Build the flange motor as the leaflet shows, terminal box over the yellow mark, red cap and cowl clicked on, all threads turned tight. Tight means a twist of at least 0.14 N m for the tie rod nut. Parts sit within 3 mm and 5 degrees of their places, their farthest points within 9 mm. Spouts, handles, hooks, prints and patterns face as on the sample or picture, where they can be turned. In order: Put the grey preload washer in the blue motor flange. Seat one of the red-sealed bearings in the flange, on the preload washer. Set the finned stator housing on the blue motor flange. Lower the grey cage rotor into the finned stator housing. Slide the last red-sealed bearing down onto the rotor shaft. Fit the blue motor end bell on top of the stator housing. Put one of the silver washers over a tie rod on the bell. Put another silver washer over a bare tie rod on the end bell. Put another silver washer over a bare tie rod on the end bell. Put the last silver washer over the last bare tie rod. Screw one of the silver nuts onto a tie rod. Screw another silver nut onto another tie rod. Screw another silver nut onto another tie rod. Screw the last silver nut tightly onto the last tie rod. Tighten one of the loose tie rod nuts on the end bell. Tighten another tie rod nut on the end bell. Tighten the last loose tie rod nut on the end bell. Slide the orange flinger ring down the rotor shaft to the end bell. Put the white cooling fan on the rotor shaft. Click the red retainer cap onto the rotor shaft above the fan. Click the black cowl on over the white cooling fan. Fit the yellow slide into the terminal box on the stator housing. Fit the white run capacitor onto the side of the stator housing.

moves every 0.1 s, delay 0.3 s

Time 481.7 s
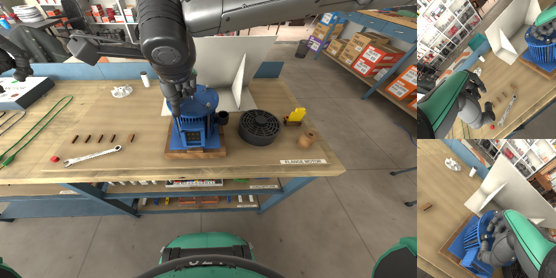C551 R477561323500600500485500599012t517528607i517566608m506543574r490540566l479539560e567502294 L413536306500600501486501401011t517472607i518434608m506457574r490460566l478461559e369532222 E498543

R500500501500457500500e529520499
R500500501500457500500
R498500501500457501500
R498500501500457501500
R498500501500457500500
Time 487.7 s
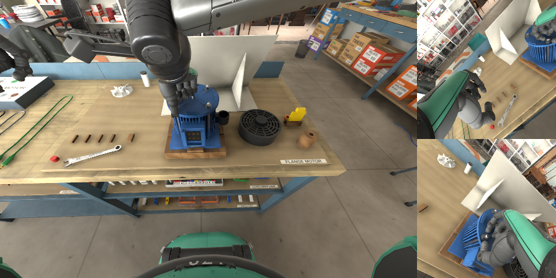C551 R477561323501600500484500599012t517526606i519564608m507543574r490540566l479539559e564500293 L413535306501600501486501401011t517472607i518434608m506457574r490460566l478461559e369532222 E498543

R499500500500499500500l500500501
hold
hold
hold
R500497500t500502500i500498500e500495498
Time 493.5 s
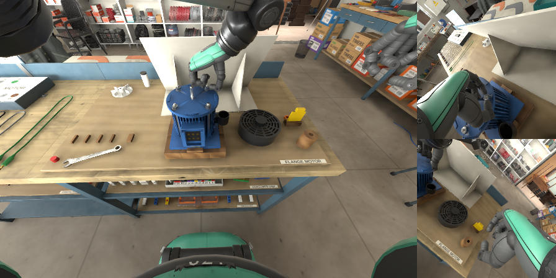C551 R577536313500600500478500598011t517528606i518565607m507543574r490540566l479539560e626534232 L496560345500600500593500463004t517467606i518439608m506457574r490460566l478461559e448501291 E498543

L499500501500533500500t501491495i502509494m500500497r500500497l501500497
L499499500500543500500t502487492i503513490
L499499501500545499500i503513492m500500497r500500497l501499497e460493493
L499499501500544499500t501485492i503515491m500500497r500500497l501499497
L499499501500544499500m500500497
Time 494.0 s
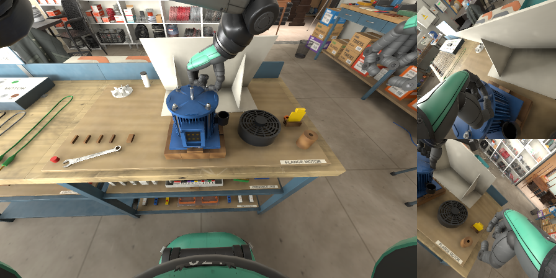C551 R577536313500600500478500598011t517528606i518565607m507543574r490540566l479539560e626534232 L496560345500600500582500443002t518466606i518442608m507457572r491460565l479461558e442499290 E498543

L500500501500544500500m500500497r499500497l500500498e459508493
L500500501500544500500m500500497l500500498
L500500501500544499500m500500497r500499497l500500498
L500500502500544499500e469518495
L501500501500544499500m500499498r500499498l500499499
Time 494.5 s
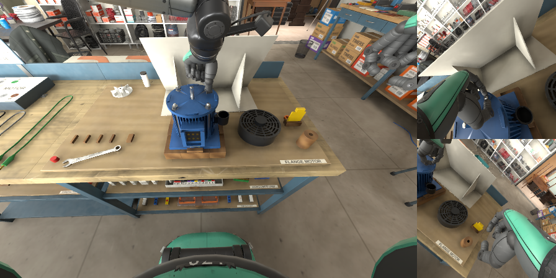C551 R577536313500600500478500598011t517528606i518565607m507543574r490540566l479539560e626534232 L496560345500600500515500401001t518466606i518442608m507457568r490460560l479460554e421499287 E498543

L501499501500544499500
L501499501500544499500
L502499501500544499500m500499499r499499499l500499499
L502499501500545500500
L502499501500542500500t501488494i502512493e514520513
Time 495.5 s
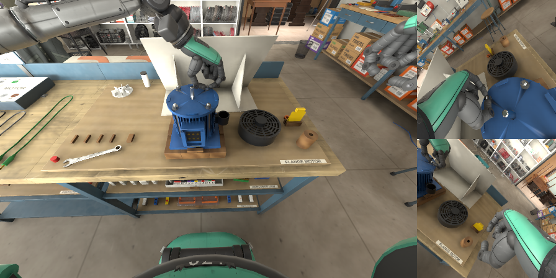C551 R577536313500600500478500598011t517528606i518565607m507543574r490540566l479539560e626534232 L497560346500600500402500479002t518467607i518443608m507455563r490458556l478458551e409521290 E498543

L499500499499459501500t499506501i499493500m500500501r500500501l501500501
L499500498500451500500t499506500i499493500m500501505r499500503e492468486
L498500498501452500500t500502499m500501507l501501505
L499499500501468500500m500501507r500500506
L500500500500487500500m500500505l500501503
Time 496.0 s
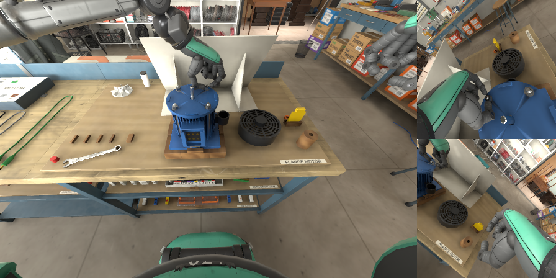C551 R577536313500600500478500598011t517528606i518565607m507543574r490540566l479539560e626534232 L497560346499600499416499445011t517472607i518436608m507456565r491459558l478459552e406514286 E498543

Lr500500504l500500502
Lm500499502l500500502
Lr500500502
hold
L500499500500501500500t500499500i500501499l500500501
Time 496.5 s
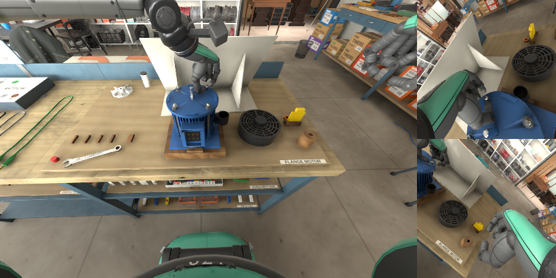C551 R577536313500600500478500598011t517528606i518565607m507543574r490540566l479539560e626534232 L496560346500600500442500419013t518473606i517433608m507457573r490460564l479461557e407509285 E498543

L500500500500503500500
L499500500500497500500i500501500
L499500499500483500500e507487498
L500499498500472500500
L500499498500468500500
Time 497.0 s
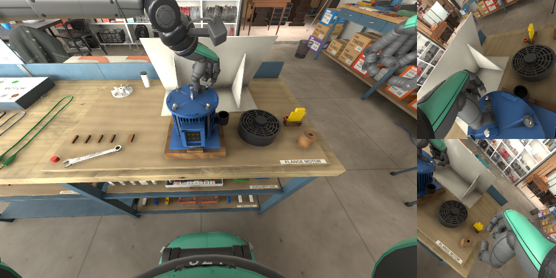C551 R577536313500600500478500598011t517528606i518565607m507543574r490540566l479539560e626534232 L496560346500600500440500420012t518472606i517434607m507456574r490460566l478461559e407509285 E498543

L500499499500473501500t500496500i501505500
L499500500500483501500
L499500500500493500500t500496500i501505500
L500500500500500500500i500505500
L500499500t500498500i500505500
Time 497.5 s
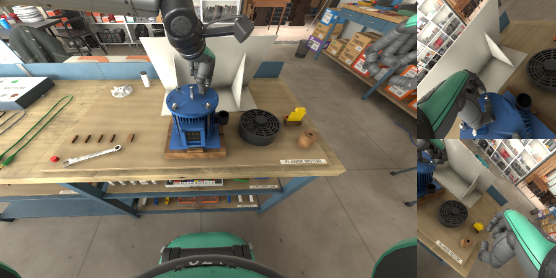C551 R577536313500600500478500598011t517528606i518565607m507543574r490540566l479539560e626534233 L496560346500600500479500402010t518471606i518435608m507456574r490460566l478461559e413502285 E498543

L500499500500500500500t500498500i501505500
L500500500500504500500t500497498i501505497
L500500500500516500500t502485491i503515489m500500497r500500497l501500498e490505498
L501500500500526499500t504475483i506523480
L501499500500531499500t504472479i506526476m500500497r500500497l501500497
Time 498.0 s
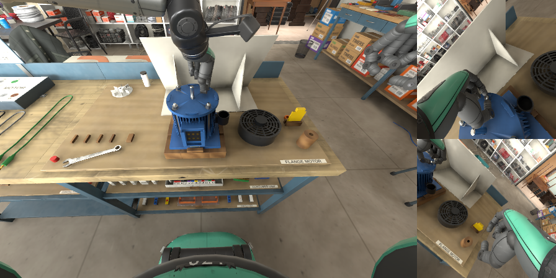C551 R577536313500600500478500598011t517528606i518565607m507543574r490540566l479539560e626534232 L496560346500600500484500401003t518467607i518442609m507456574r490460566l478461559e414501285 E498543

L501499500500527500500t502483490i503517488m500500499r500500499l500500499
L501499500501516500500t500499499i501502499m500500502r500500502l500500501
L501500500500506500500t499502500i500499500r500500502
L501500500500500500500t500503500
L500500500500496500500t500503500i500498500l500500501e503494499
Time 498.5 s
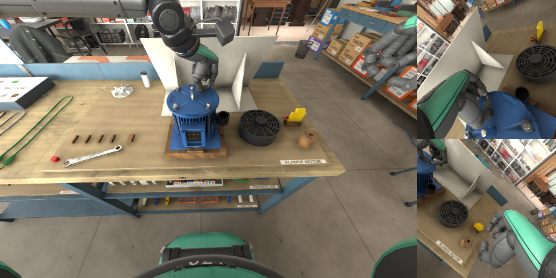C551 R577536313500600500478500598011t517528606i518565607m507543574r490540566l479539560e626534232 L496560346500600500446500416001t518466606i519442608m507456571r490460563l479461557e408508285 E498543

L500500499500495500500t500503500i500497500
L500499499500496500500t499506501i499492499
L499499500t499504500m500500501r500500501l500500501
Lt500501500
Li499499500
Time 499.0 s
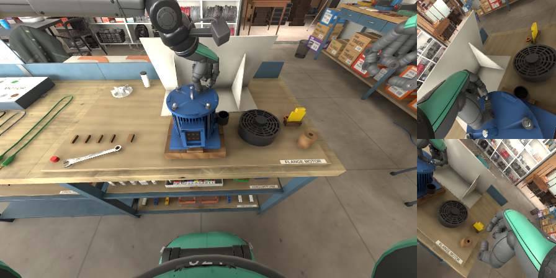C551 R577536313500600500478500598011t517528606i518565607m507543574r490540566l479539560e626534232 L496560346500600500445500417006t518469606i519440609m507456573r490460565l479461559e408507285 E498543

L500500500
L500500500500501500500t500499500i500501500
L500500500500502500500
L500500500500502500500t500495500i501505500
L500500500500499500500
Li500505500
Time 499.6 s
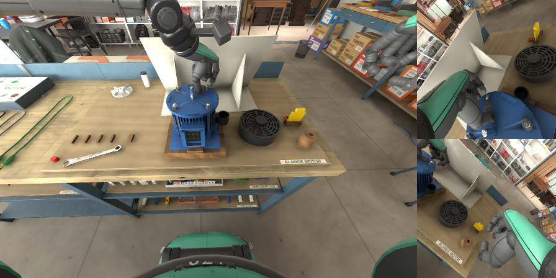C551 R577536313500600500478500598011t517528606i518565607m507543574r490540566l479539560e626534232 L496560346500600500446500416012t518472606i517434608m507456574r490460566l479461559e408507285 E498543

L500499500500501500500i500505500
Lt500503500i501505500
L500500500500499500500i501505500
L500500500500506500500t500502500i500501500
L501500500500524500500t500494498i500504497m500500499r500500499l500500499
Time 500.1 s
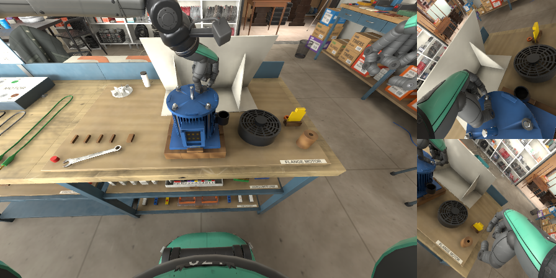C551 R577536313500600500478500598011t517528606i518565607m507543574r490540566l479539560e626534232 L496560346500600500445500417004t518468607i518441608m507456574r490460566l479461559e408507285 E498543

L501499500500538500500t501488495i502509494m500500497r500500497l500500497
L501499500500544499500t502484493i503513492l501500497
L501499500500545499500m500500497r500500497e508525512
L501499500500545499500t502485492i503515491m500500497r500500497l501499498
L502499501500546500500m500500497l500500498
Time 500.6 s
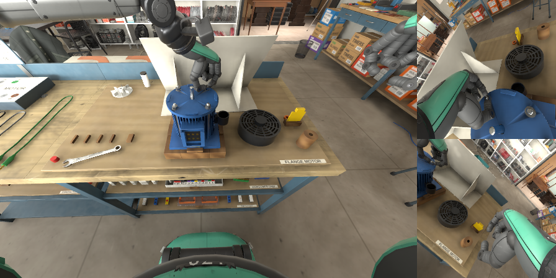C551 R577536313500600500478500598011t517528606i518565607m507543574r490540566l479539560e626534232 L496560346499600500423499436002t518467606i519443607m507456573r490460565l479461558e406513286 E498543

L502500501500546500500t501485491m500500497r499500497l500500498e534514516
L501500500501545499500m500500497l500500498
L501500500501545499500m500500497r500499497l500499498
L501499500500538500500t500491495i502509495m500500499r500500499l500500499
L501499501500523501500t500499500i500501500m500500502r500500501l500500501
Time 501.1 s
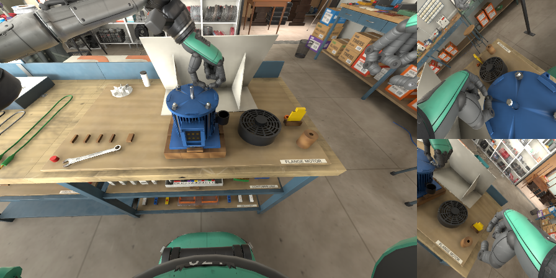C551 R577536313500600500478500598011t517528606i518565607m507543574r490540566l479539560e626534233 L497560346500600500401500512002t519467607i518444608m507456568r490460560l479460555e416524294 E498543

Lt500501500i500499500
L500500501501500501500t500502500i500498500
L499501500500487501500t500503500i500497500e484497497
L498501501500468501500t500504500
L497500501500453501500t499507500i499492499m500500502r500500502l500500502e448493485
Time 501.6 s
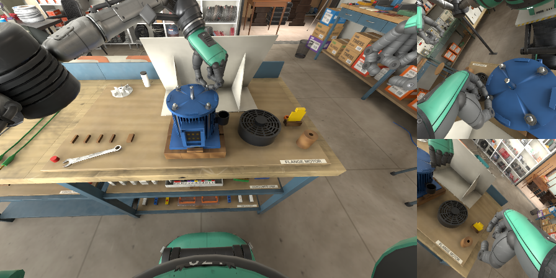C551 R577536313500600500478500598011t517528606i518565607m507543574r490540566l479539560e626534232 L498560346501600500420501560002t519467607i518443608m507456567r490460559l478460554e433526298 E498543

L497500499500447500500t499504500m500501504r500499503
L498499499500455499500t499501500m499500505r500500504
L500498499500476499500r500500503l500500502
Lm500500502
Lr500500502l500500502
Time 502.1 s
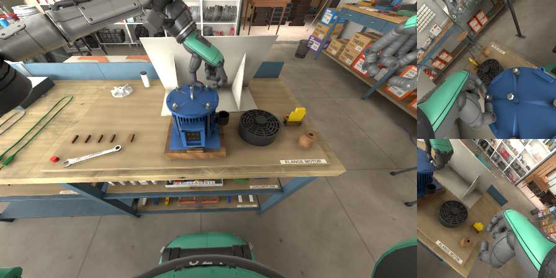C551 R577536313500600500478500598011t517528606i518565607m507543574r490540566l479539560e626534232 L497560346499600500400499497013t518474607i518434607m507457571r490459562l478460556e412522291 E498543

L500500500501500500500m500500501
Ll501500501
Ll501501501
L499500500500501500500t500498499i500501500
L499500500500503500500t500495498i500504499m500500499r500500499l500501500
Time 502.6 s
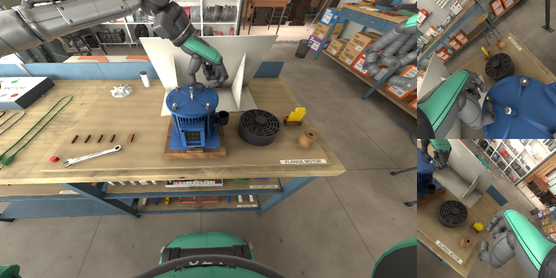C551 R577536313500600500478500598011t517528606i518565607m507543574r490540566l479539560e626534232 L497560346500600500401500485013t518473607i518433607m506457574r490460565l478460558e410522290 E498543

L499500500500496500500t500498499i500501500m500500501r499500500l500500501
L499500500500481500500t500501501m500500501r500500501e491488493
L498500499500468501500t500502501m500500501r500500501
L499499498500463500500
L499499499500468500500t500496500i500504500
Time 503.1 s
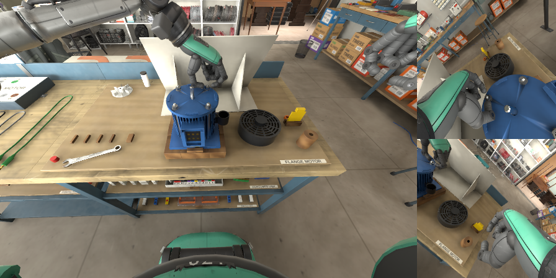C551 R577536313500600500478500598011t517528606i518565607m507543574r490540566l479539560e626534232 L496560346500600500402500480009t518470605i518435607m506457574r490460566l478461559e408520289 E498543

L500499500500481500500t500495500
L500500500500493500500i500505500
L500500500500500500500i501505500
Lt500499500i501505500
L500500500500499500500t500498500i501505500
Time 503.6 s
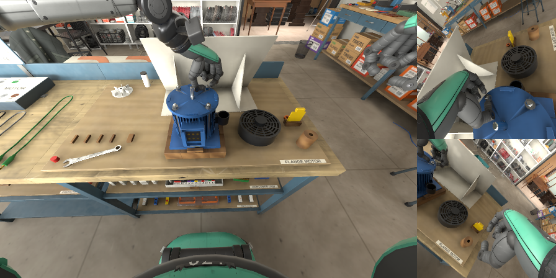C551 R577536313500600500478500598011t517528606i518565607m507543574r490540566l479539560e626534233 L496560346500600500422500437007t518469607i518437608m506457574r490460566l479461560e406513286 E498543

L500500500500504500500t500497500i499500500e500500500
L500500499500516500500t500497498i500504498r500500499l500500499e501508503
L501500500500526500500t502485491i503516490m500500497r500500497l500500498
L501501500499531500500t504475482i506525480l501500497
L501500500500527499500t502485491i503515490m500500499r500500499l501500499
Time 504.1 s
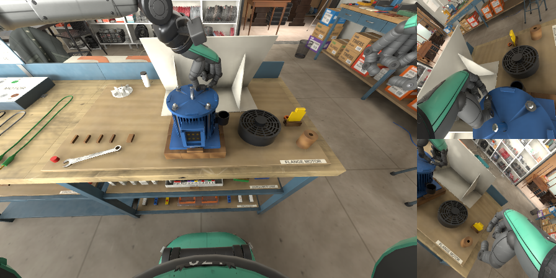C551 R577536313500600500478500598011t517528606i518565607m507543574r490540566l479539560e626534232 L496560346500600500421500438002t517466607i518442608m506457574r490460566l479461560e406513286 E498543

L501500500500517499500t500499499i500501499m500500502r500500502l500500502
Lt499501500i499499500l500500502
L500500499500500500500t499502500i499497500
L500500500500500500500t499503500i499497500
L500500500500505500500t500503501i500497500
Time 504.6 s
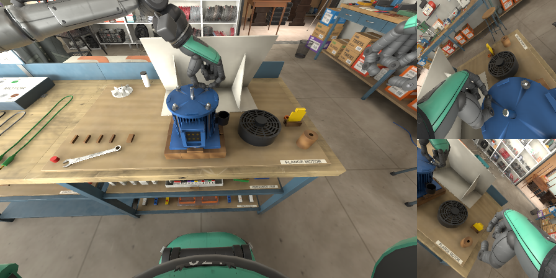C551 R577536313500600500478500598011t517528606i518565607m507543574r490540566l479539560e626534232 L496560346500600500402500478001t518466606i519442608m506457573r490460565l479461559e409521290 E498543

L501500500500508500500t499505501i499494500e504501502
Lt500504500
hold
hold
hold
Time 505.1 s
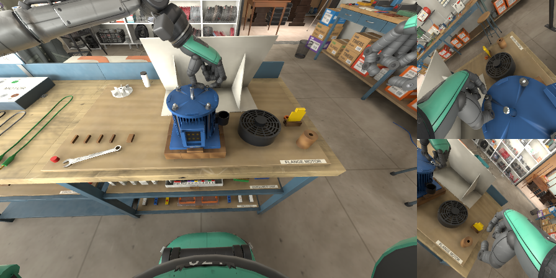C551 R577536313500600500478500598011t517528606i518565607m507543574r490540566l479539560e626534232 L497560346500600500401500483008t517470607i518437608m506456574r490460566l479461559e410521290 E498543

hold
hold
L499500500
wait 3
L501500500500502500500i500501499
L501500500500500500500
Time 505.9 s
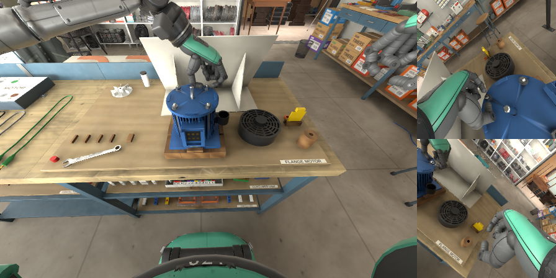C551 R577536313500600500478500598011t517528606i518565607m507543574r490540566l479539560e626534232 L496560346500600500401500484012t517472606i517434608m506456574r490460566l479461559e410521290 E498543

L500500500500482501500i500501500
L498500499500462501500e486476487
L498499498500452500500
L498499498500451500500
L499500499500451500500
L500500499500450500500i500501500e519467495
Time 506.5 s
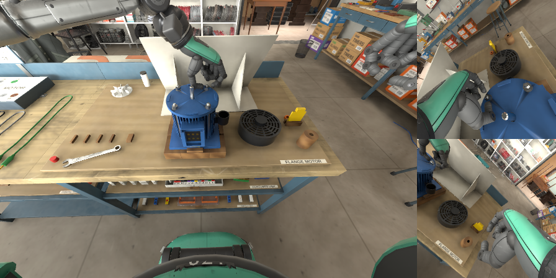C551 R577536313500600500478500598011t517528606i518565607m507543574r490540566l479539560e626534232 L496560346499600500408499460011t517472606i517434608m506456574r490460566l479461559e407517288 E498543

L500500499501460500500t500495500i501505500
L500499500501478500500
Li501505500
L499500500500501500500t500498500i500505500
L500500500500501500500t500501500i500505500
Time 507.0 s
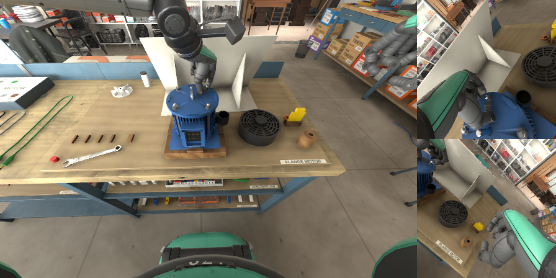C551 R577536313500600500478500598011t517528606i518565607m507543574r490540566l479539560e626534232 L496560346500600500468500405010t517471606i518436608m506456574r490460566l479461559e411501284 E498543

L500500500500499501500t500504500i500505500
L501500500499510501500t500498499i501503498
L501500500499529500500t501491496i502508494m500500497r500500497l500500498
L500500500500543499500t502485493i503512491e480524501
L500499500500548499500t502486493i503513492m500500497r500500497l501500497
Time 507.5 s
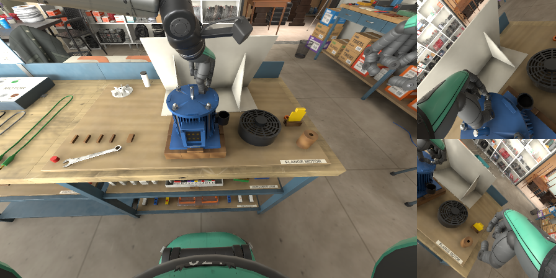C551 R577536313500600500478500598011t517528606i518565607m507543574r490540566l479539560e626534232 L496560346499600500473500404005t517470606i518443609m506456574r490460566l479461559e412501284 E498543

L501499500500549499500t501485493i503515491m500500497r500500497
L501499500500548499500m500500497r500500497l501499498
L501499500500548499500m500500497r500500497l500500498e513528515
L502499500500549499500t501486492i503516490m500500497r500500497l500500498
L502499500500549499500
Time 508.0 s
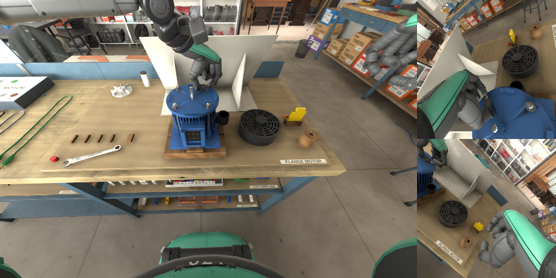C551 R577536313500600500478500598011t517528606i518565607m507543574r490540566l479539560e626534232 L496560346499600500417499444002t518466606i518443608m506456570r490460562l479461556e406513286 E498543

L501499500500548499500i503515490m500500497r500500498l500500498e541511517
L501499500500538499500t500493497i501507496m500500499r500500499l500500499
L501499500500521500500t499500500i501500500m500500502r500500501l500500501
L500499500t500501500i501499500m500500502
L499499501501499501500t500502500i500498500
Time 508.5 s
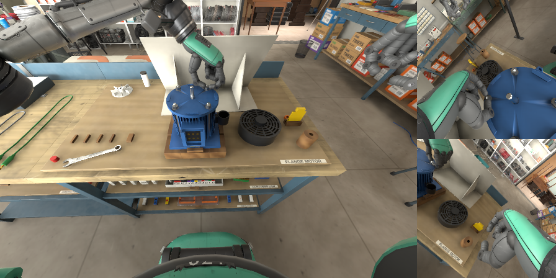C551 R577536313500600500478500598011t517528606i518565607m507543574r490540566l479539560e626534232 L497560346500600500406500534001t518466607i518443609m506456565r490460558l479460553e423525296 E498543

L499500501500484501500t500503500i500498500
L499500500500465501500t500504500i500497500e465493488
L498500500500452501500t499506501i499492499m500500503r500500502l500500502
L497499499500448500500t499503500m500500505l501501503e462479480
L498499499501461499500m500500506r500500502
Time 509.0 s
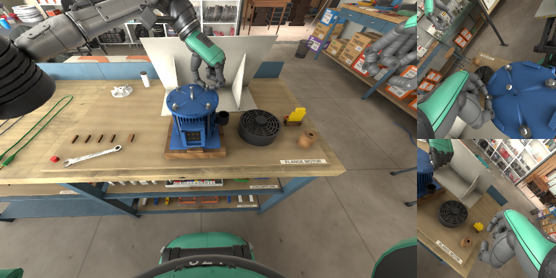C551 R577536313500600500478500598011t517528606i518565607m507543574r490540566l479539560e626534232 L497560346500600500407500536005t518469607i519441609m506456567r490460559l478460554e423525296 E498543

L500499499501482499500r500500502l501501502
Lr500500502l500500502
Lm500500501r500500502
L500500500500500500500t500499500i499501500r500500503l500500502
L499500499500501500500t500497499i500502499l500500501
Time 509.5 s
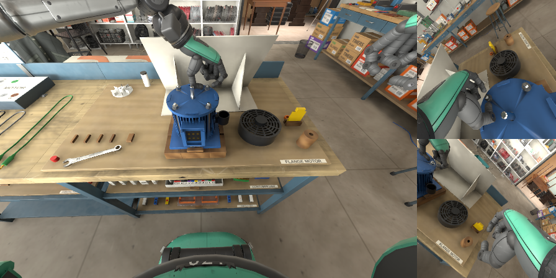C551 R577536313500600500478500598011t517528606i518565607m507543574r490540566l479539560e626534233 L497560346500600500405500469013t517473607i518433608m506456573r490460562l479461557e408517289 E498543

L500500499500503500500t501495498i501505498m500500498r500499499l500499499
L500500500500494500500t500500499i500501500m500500501r500500501l500499500
L499500500500478500500m500500501l500500501
L498499500500467500500t500502501
L499499499500464500500t500501501i500500501e498473489
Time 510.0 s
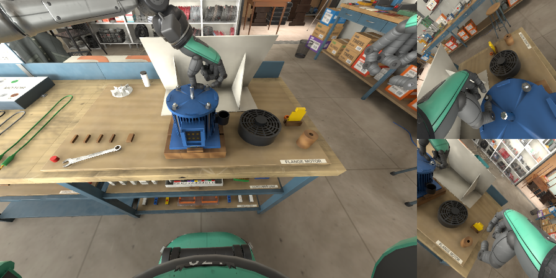C551 R577536313500600500478500598011t517528606i518565607m507543574r490540566l479539560e626534233 L496560346500600500405500470009t517470606i518435607m506457573r490460565l479461559e408518289 E498543

L499499499500471500500t500496500i500505500
L500499500500483500500t500495500i501505500
Li501506500
L500500500500501500500i501505500
Lt500502500i500505500
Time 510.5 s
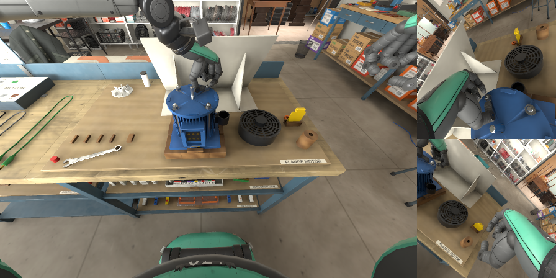C551 R577536313500600500478500598011t517528606i518565607m507543574r490540566l479539560e626534233 L496560346500600500430500428009t517471606i518436608m506457574r491460566l478461560e406508285 E498543

L500500500500499500500i500501500
L500500500500505500500t501489494i502512492m500500498r499499498l500500498
L500499499500519500500t503477486i505521483m500500497r500500497l501500497
L500499500500528500500t504471480i507526476m500500497r500500497
L501499500500531500500t503474484i506525479m500500498e502518508
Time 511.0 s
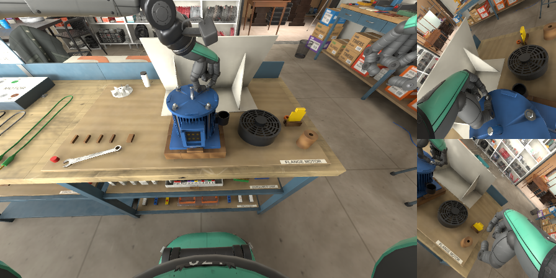C551 R577536313500600500478500598011t517528606i518565607m507543574r490540566l479539560e626534232 L496560346500600500434500425004t517469606i518442609m507457574r491460566l478461560e407507284 E498543

L501499500500525500500t501487493i503514491
L501500500500515500500t500501500i500501500m500500502r500500501l499500501
L500500500500505500500t500502500i500499499m500500502
L500500499500498500500t500503499i500498499l500500501
L500500500500499500500t500503500i500497499
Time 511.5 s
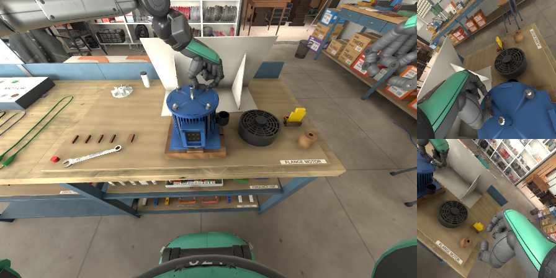C551 R577536313500600500478500598011t517528606i518565607m507543574r490540566l479539560e626534232 L496560346500600500409500459001t518465606i518442609m507456571r490460563l479461557e407515287 E498543

L500500500500505500500t499504500i499497500
L500500500500507500500t499505501i499493500m500500501r500500501l500500501
Lt499503500
Lr500500501
Lm500500501
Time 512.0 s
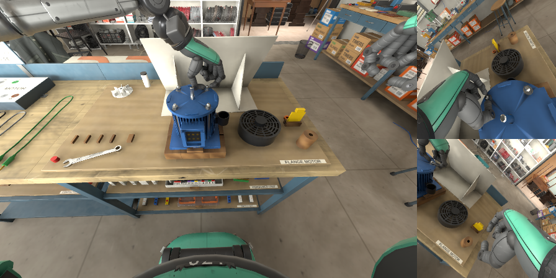C551 R577536313500600500478500598011t517528606i518565607m507543574r490540566l479539560e626534232 L496560347500600500406499465007t518470606i518439608m507456572r490460564l479461558e408517288 E498543

Li500501500r500500501
L500499500500502500500t500499501
L500499499500503500500
L500500499500491500500t500499500
L499500499500471500500e493478489
L499500499501457500500
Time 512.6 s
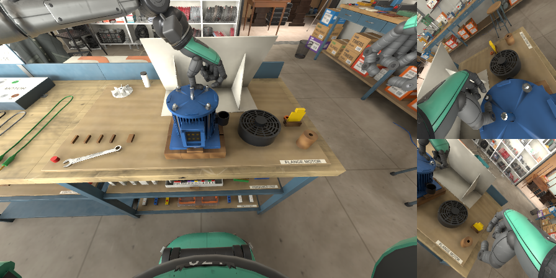C551 R577536313500600500478500598011t517528606i518565607m507543574r490540566l479539560e626534232 L496560347500600500405500469012t517472606i517434608m507457574r490460566l478461559e408518289 E498543

L499499498501453500500
L499500498500451500500
L499500499500449500500e525466495
L499500500500453501500t500497500i500504500
L500499500501470501500t500496500i500505500
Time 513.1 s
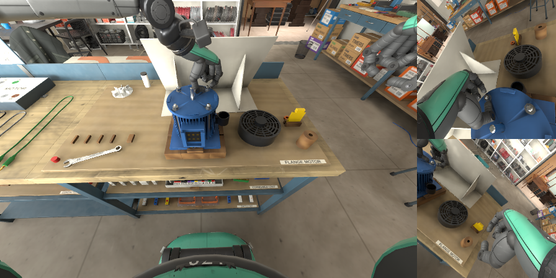C551 R577536313500600500478500598011t517528606i518565607m507543574r490540566l479539560e626534233 L496561346500600500439500421011t517471606i517435608m507457574r490460566l478461559e409504284 E498543

L500498500501487500500t500496500i501505500
L499500500500499500500t500497500i501505500
Li501505500
L500500500499500500500t500501500i500505500
L501500500500503500500t500499499i500503498
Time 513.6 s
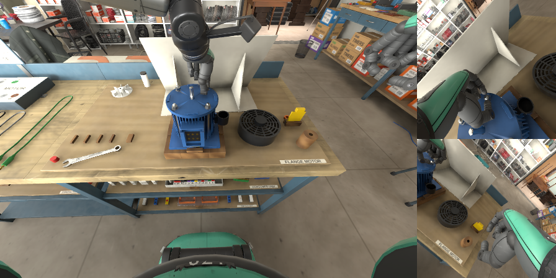C551 R577536313500600500478500598011t517528606i518565607m507543574r490540566l479539560e626534232 L496560346500600501489501401004t517468606i518440608m507457574r490460566l478461559e416496283 E498543

L501500500500521500500t501492496i502508495m500500497r500500498l501499498
L501500500500539500500t502486493i503512492r500500497e475519499
L500499500500547500500t502486492i503513491m500500497l501499497
L501499500500548499500t501485492i503515491m500500497r500500497
L501499501500549499500t501485492m500500497r500500497l500500498
